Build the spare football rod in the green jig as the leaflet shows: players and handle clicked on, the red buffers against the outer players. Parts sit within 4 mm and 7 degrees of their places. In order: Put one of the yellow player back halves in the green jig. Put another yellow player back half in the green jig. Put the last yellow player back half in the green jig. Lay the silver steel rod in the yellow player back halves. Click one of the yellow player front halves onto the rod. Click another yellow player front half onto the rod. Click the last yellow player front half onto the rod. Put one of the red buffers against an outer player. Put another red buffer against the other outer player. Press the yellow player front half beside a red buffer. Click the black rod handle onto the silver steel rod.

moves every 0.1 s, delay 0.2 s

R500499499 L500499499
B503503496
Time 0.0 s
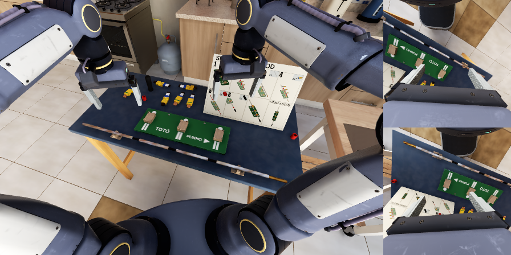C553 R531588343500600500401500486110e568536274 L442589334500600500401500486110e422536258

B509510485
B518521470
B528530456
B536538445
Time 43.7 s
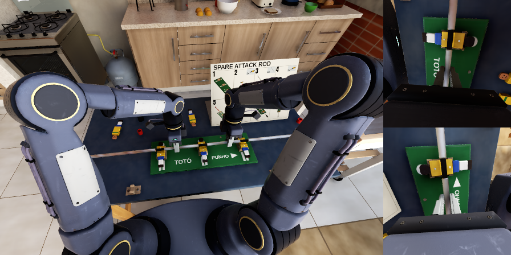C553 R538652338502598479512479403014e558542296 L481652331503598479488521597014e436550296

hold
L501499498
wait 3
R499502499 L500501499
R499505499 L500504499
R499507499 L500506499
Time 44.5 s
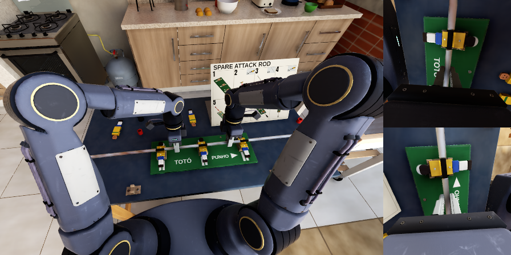C553 R538653338502598479513479403014e558542296 L481653330503598479488521597014e436550296

R500506499 L500506499
R500505499 L501505499
R500504499 L500504499
R499502499 L500502499
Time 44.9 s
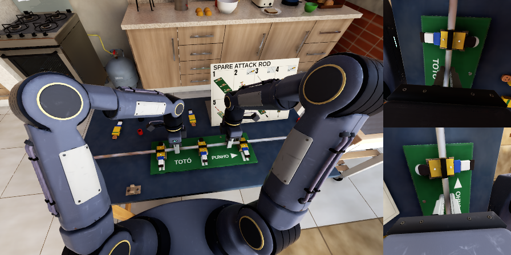C553 R539656338502598479512479403014e558543298 L481656330503598479488521597014e437551298

R499501499 L500501499
hold
R499500499
hold
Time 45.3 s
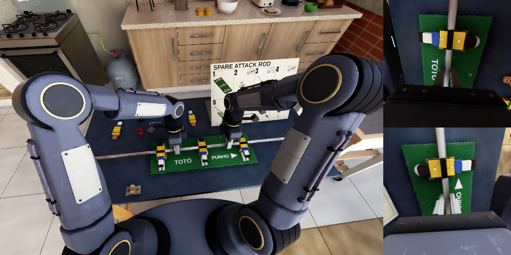C553 R538657338503598479512479403014e558543299 L481657331503598479488521597014e437551298

hold
R499500499500500500532 L500500499500500500532
hold
hold
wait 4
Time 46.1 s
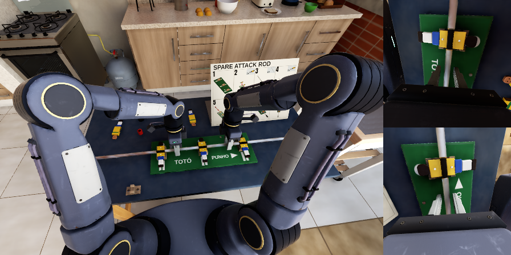C553 R538657338502598479512479403042e558543299 L481657330503598479488521597045e437552298

hold
R500494500 L499495499
R499484500 L499487498
R490478506501493500500 L492478497501496499500
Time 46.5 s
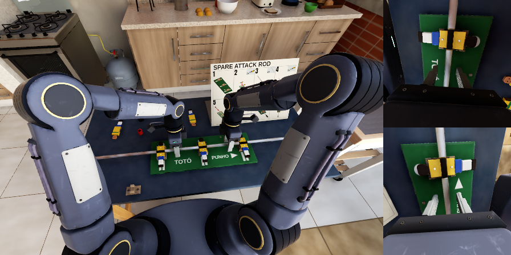C553 R538656338503598479512479403046e558543299 L481656330503598479488521597046e437551298

R476479514503482500500 L480474494502489499500
R460486525504472501500 L465476491503481498500
R447493534505463502500 L451481487504473498500
R440499538505458503500 L442485485505468498500
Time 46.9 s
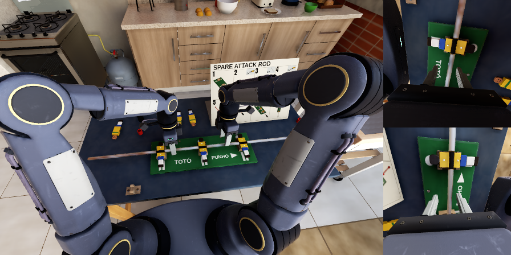C553 R529649344506598483534482408046e555543299 L474647329507598483474519595046e430545288

R438501539505456504500 L438486485506466498500
R439503539505456505500e469522530 L439486485506466499500
R438507539504455506500 L438486485506465500500
R444511535503459506500 L438486485506466501500
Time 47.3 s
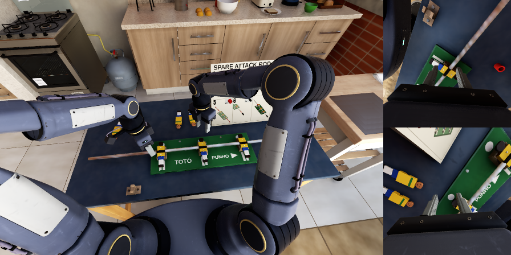C553 R504649360508600494583490445046e543551312 L449641322515599497433513573046e418539263

R452514530503464506500 L436485485506465502500
R464512523502473505500 L437485485506466503500
R476509515501482503500 L438486485505466504500
R488506509501490502500 L443488486504470504500
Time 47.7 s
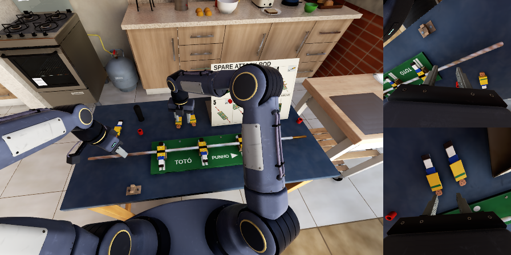C553 R483654373502600499600498493046e533563323 L422635316511599513405507532046e417537241

L452489488503474504500
R500500501 L462491491502480503500
L474493494502486503500
R501499499500500500500 L485496496501492502500
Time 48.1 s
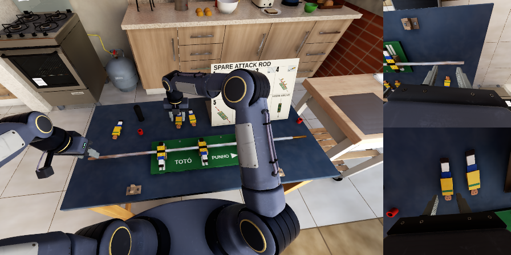C553 R480656375501600500600499502046e531566325 L402631311501598520400502494046e419537232

R501500499
hold
L501499500
hold
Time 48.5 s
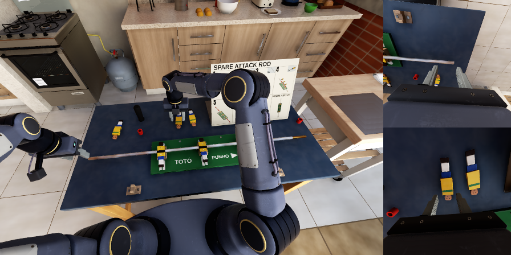C553 R480656375501600500600499502046e531566325 L398630310498598521401501487046e420537231

hold
hold
R502498499 L502499500
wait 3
R501509499500499501500
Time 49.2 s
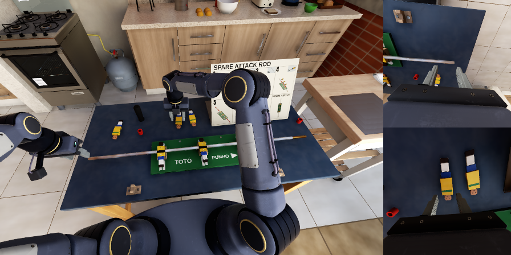C553 R480656375501600500600499502046e531566325 L398630310498598521401500487046e419537231

R501518499
R502522499
R501519499
R501512499
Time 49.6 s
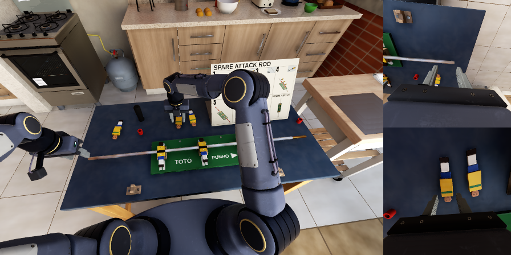C553 R480660375500600500600500503046e531568326 L398630310498598521401500487046e419537231

hold
hold
R501499499500500500460
R501499499500500500460
R501499500500500500460
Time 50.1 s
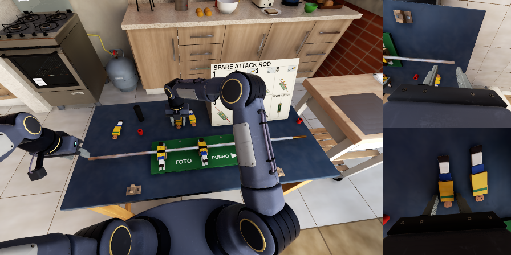C553 R480665375500600500600500503046e531569327 L398630310498598521401500487046e419537231

hold
R501500499500500500468
hold
R501498499
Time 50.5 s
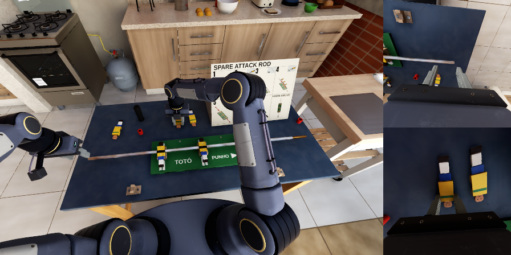C553 R480665375500600500600500503031e531569327 L398630310498598521401500487046e419537231

R501491499500501500500
R502482498501504501500
R505476493501515500500
R510476488500528500500
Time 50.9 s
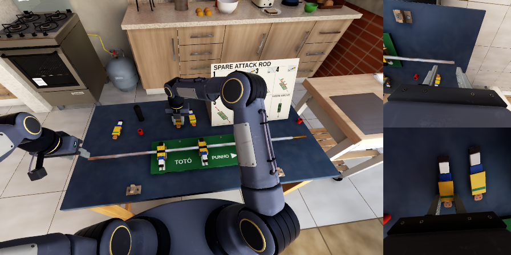C553 R481661375500600500600500501031e532567326 L398630310498598521401500487046e419537231

R513481483499539500500
R516488481500545500500
R516492480500547500500
R517493480500548500500e499480478
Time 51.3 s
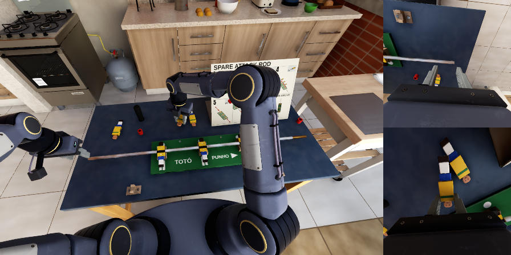C553 R485654369500600500587500451031e534558319 L398630310498598521401500487046e419537231

R517493480499548500500
R516492480500548500500
R516492480500548500500
R517492479500549500500
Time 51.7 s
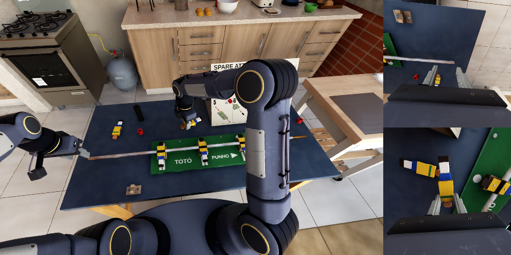C553 R492651361500600501536501407031e534550309 L398630310498598521401500487046e419537231

R517493480499547500500
R517493480499548500500
R516493480500548500500
R516492480500548500500e498487476
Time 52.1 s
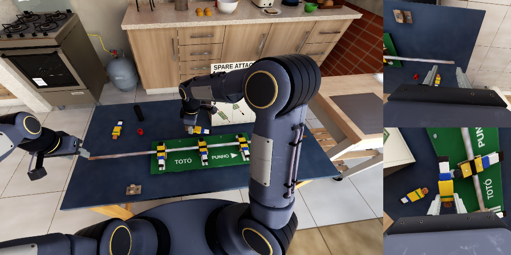C553 R499648353500600500467500406031e535543300 L398630310498598521401500487046e419537231

R516492480500548500500
R516493480500548500500
R516498481500545500500
R514503483500539500500
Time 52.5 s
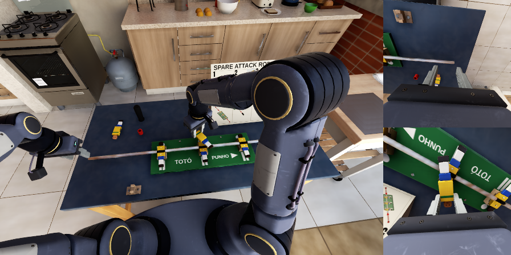C553 R506645345500600501414501450031e535538290 L398630311498598521401500487046e419537232

R509510489500526500500
R504514495499511500500
R502511498499503500500
hold
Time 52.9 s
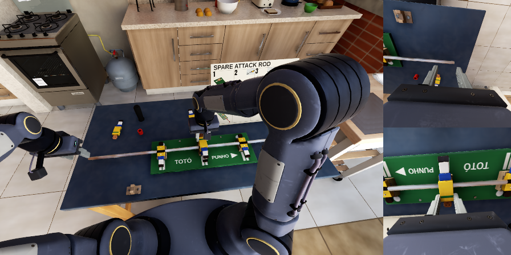C553 R509649340501600500401501487031e534538288 L398630311498598521401500487046e419537232

hold
hold
R500505500501499500500
R500510501
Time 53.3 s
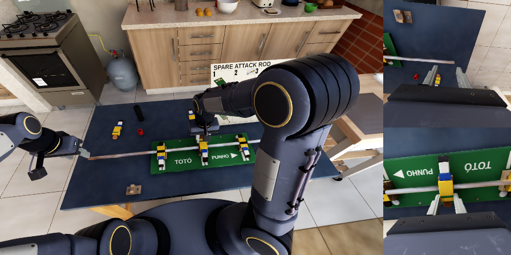C553 R510650340500600500401500487031e534538288 L398630311498598521401500487046e419537232

R501511501501499500500
R501509500
R501508499
R501510499
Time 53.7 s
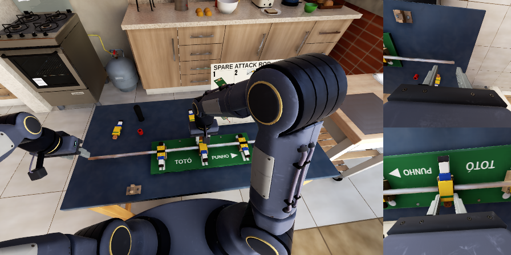C553 R509654341500600501401501486031e532539290 L398630311498598521401500487046e419537232

R501510499
hold
hold
R501505499
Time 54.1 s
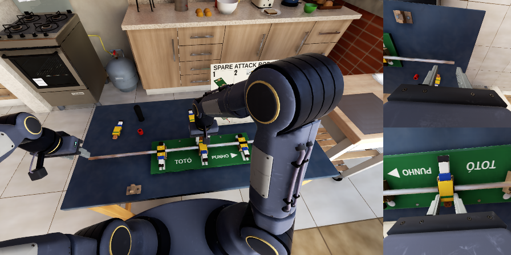C553 R509654341500600502401500486031e532539291 L398630311498598521401500487046e419537232

R501501499
R501498499
R501496499
R501495499
hold
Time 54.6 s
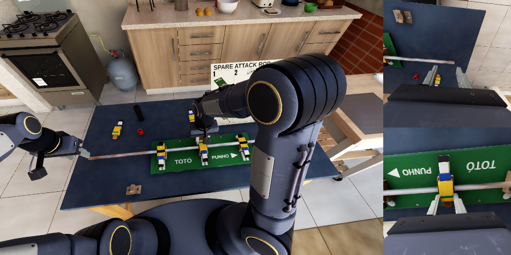C553 R509654341500600501401501486031e532539290 L398630311498598521401500487046e419537232

hold
hold
R501500499500501500515
R501501499 L501500499500498500500
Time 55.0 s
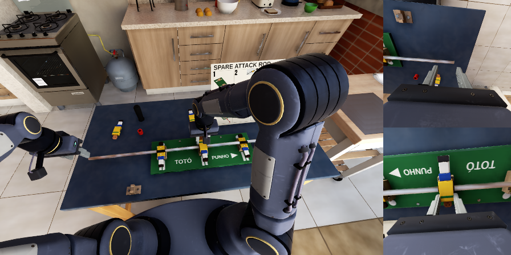C553 R509653341501600501401501486031e532539290 L398630311498598521401500487046e419537232

R500501499 L501502503500492500500
L501504508499483500500
L501508515498472499500
R501498499 L501511520497462499500
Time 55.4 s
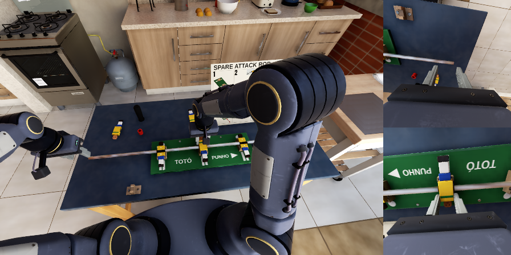C553 R509654341501600502401501487046e532539290 L398631312495598520403500475046e419537234

R502491499 L502513522497456499500
R505482499 L503513524498452498500
R516475497501500501500 L504513524499451497500
R530473495503499501500 L504513524499452497500
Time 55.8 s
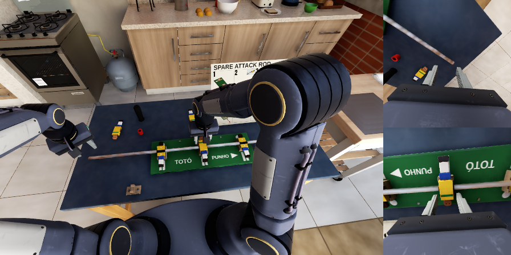C553 R510650340501600501401501487046e534538288 L398636322488599510435500424046e415538250

R547476494504499501500 L504513525499452497500
R559481493505500500500 L504513524499452497500
R565484492506501500500 L504514525500451497500
R566484491506500500500 L505514526501451497500
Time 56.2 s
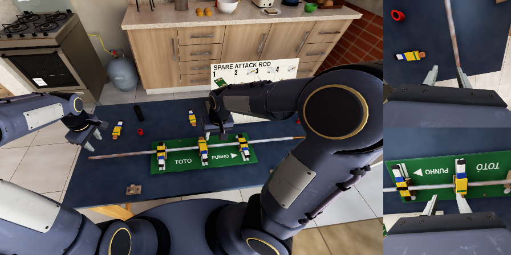C553 R527640339499600507401500486046e552534277 L399642332490599500499500400046e415541267

R565484492505500500500 L505514526502452497500
R564484492505500500500 L504514526503452497500
R559486492505500500500e547518463 L503514526503451498500
R549488494505500500500e537518469 L504513526503452498500
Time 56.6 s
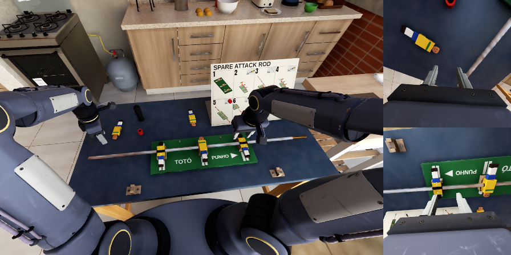C553 R554634336498599515401500486046e575537261 L401649343496600496564499424046e417546282

R536490496 L504513526503453499500
R523493497502501499500 L503511523503459499500
R512497498 L501509517503469500500
R504498499501500500500 L500506511502479500500
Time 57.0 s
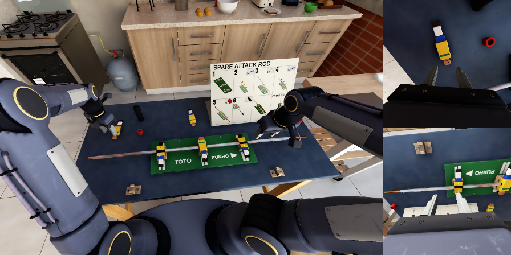C553 R570630334497598520401500486046e587543251 L402654354500600498598500479046e421552293

L501502506501489500500
L500500501501496500500
hold
hold
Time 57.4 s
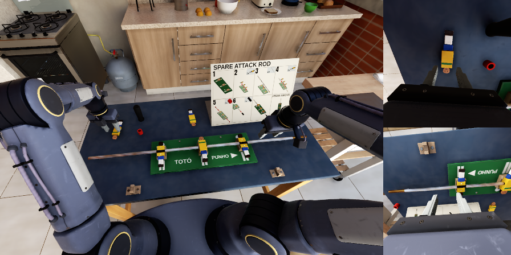C553 R571630334497598521401500486046e588544250 L402656358500600500600500500046e423553296

hold
hold
R499500499
L499499499
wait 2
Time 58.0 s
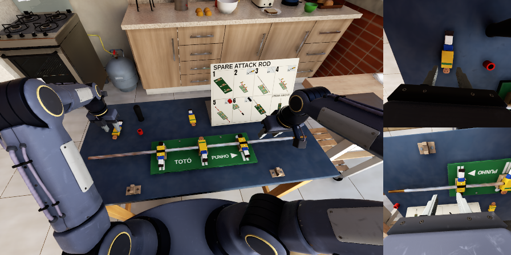C553 R571630334497598521401500486046e587544250 L402656358500600500600500500046e423553296

hold
L500509499
L500518498500499500500
L500522498
L500519499
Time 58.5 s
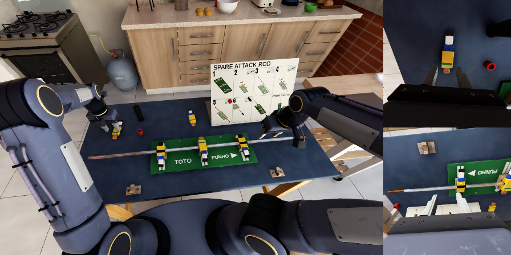C553 R571630334497598521401500486046e587544250 L402658358500600500600500500046e422555298

L500512499
hold
hold
L499499499500500500460
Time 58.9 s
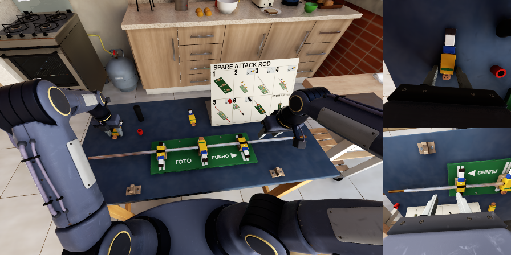C553 R571630334497598521401500486046e588544250 L402665357500600500600500501046e422557300

L499499499500500500460
L500499499500500500460
L500499500500500500462
hold
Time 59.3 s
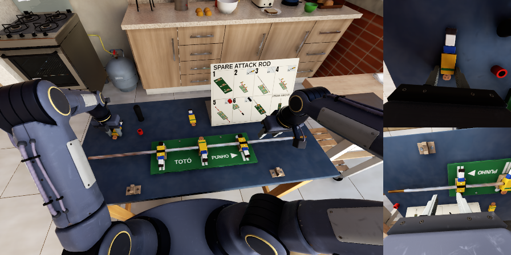C553 R571630334497598521401500486046e588544250 L402665357500600500600500501031e422557300

hold
L500498499
L501490498500501500500
L502481498500503500500
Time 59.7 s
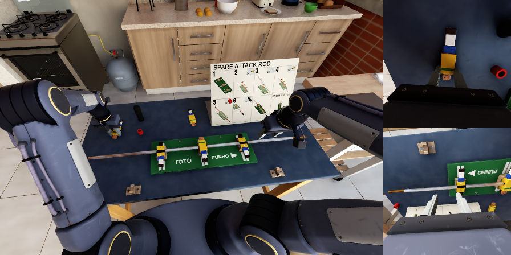C553 R571630334497598521401500486046e588544250 L402665358500600500600500501031e422557300

L508472496500514500500
L515468493500526500500
L523469490500537500500
L528474488500544500500
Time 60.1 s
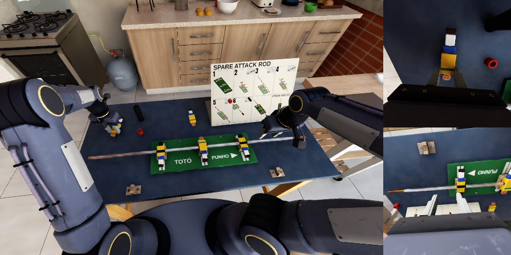C553 R571630334497598521401500486046e588544250 L405654356500600500598500481031e423551294

L531480488500549500500
L531484487500549500500
L532489486499548499500e495493485
L534492485499549499500e495495487
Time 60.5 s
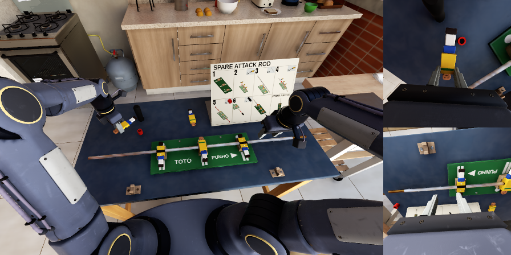C553 R571630334497598521401500486046e587544250 L417646352500600500565500424031e423546285

L535496485500549500500e497496490
L537499485500549500500
L537500485500549500500
L536500485500549499500
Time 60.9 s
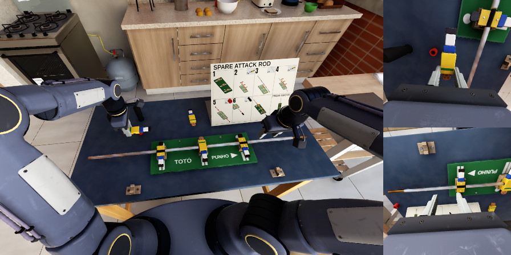C553 R571630334497598521401500486046e587544250 L432644346500600500500500400031e422544281

L536499485500549499500
L536499485500549500500
L535499485500548500500
L535500485500547500500
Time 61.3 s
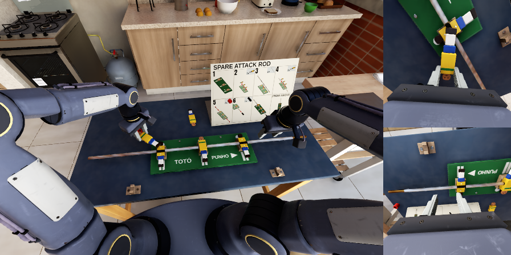C553 R571630334497598521401500486046e587544250 L448644340500600500434500425031e422543279

R499499499 L532503486500543500500
L528508488500537500500
L518514492499524499500
L508516496500511499500
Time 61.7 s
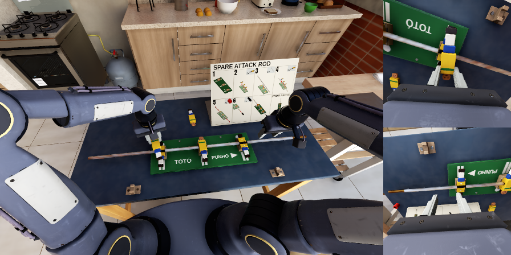C553 R571630334497598521401500486046e587544251 L461645335499600500402499478031e424543282

L501511498500503500500
hold
hold
hold
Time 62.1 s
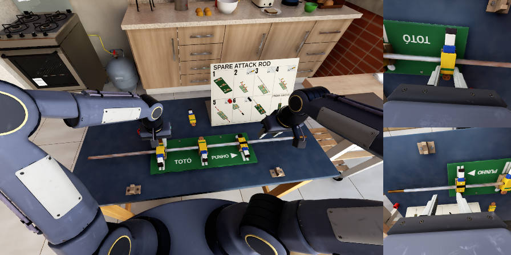C553 R571630334497598521401500486046e587544250 L463650334500600500401500488031e425545285

L499504500
L498508501499499500500
L498510501
L499508500500499500500
L500507499
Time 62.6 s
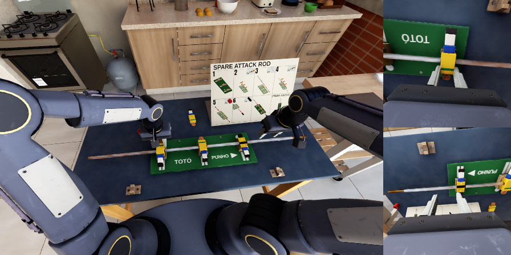C553 R571630334497598521401500486046e587544251 L463652335500600499401499487031e425546287

L500506499
L500508499
L500510499
L500510499
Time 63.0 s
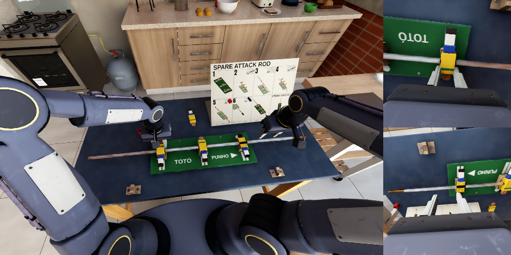C553 R571630334497598521401500487046e587544251 L463654335499600499401499486031e425546288

hold
hold
L500505498
L500501498
L500499498
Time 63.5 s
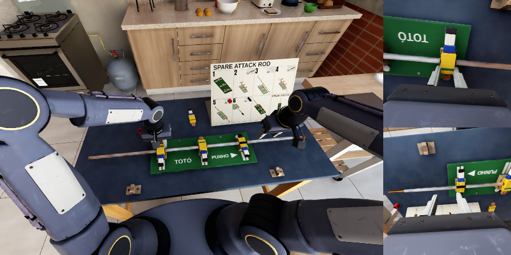C553 R571630334497598521401500486046e587544251 L463654335499600500401499486031e425546288

L500497499
hold
hold
hold
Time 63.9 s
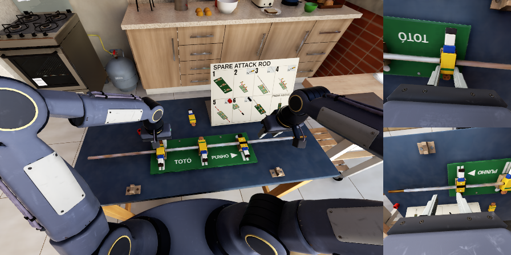C553 R571630334497598521401500486046e587544250 L463654335499600499401499486031e425546287

L500499499500500500515
R499500499500499500500 L500500499
R493500499499494500500
R484499500499487499500
R472499502499476499500 L499499499
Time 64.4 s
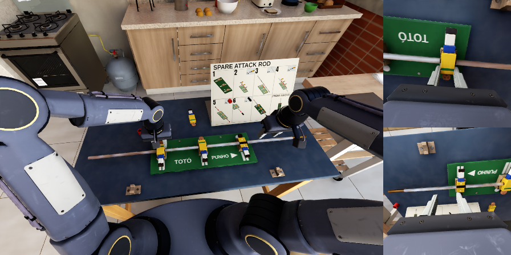C553 R570630334496598520401500483046e587543251 L463654335499600499401499486031e426546288

R462500503498467499500 L499498499
R453500503498459499500 L498491498
R448499503498455498500 L495481497
R447499503498453498500 L481474492502500500500
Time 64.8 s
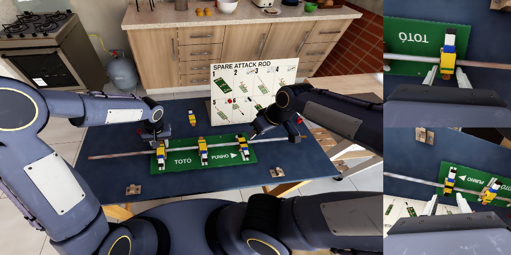C553 R555630335490598514418500442046e580540258 L463652335499600499401499486046e425546286

R446499504498451498500 L464472486504500500500
R450502507499451497500 L448477480505500500500
R453506511500450497500e448496532 L438481477506500501500
R458510517500450497500 L433484476506500501500
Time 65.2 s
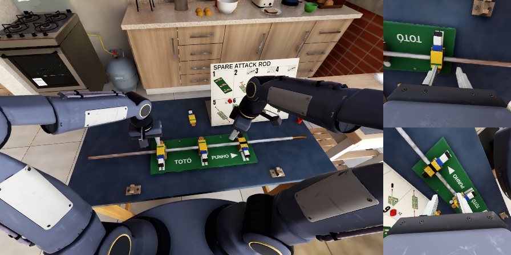C553 R534630338488599504474500404046e560534270 L450642330499600504401500486046e419540270

R464514523500451497500 L433485475506500501500
R470518530501451498500 L434485475506500501500
R474521534502452498500 L436485475505500501500
R477523538502452498500 L442485478505500501500
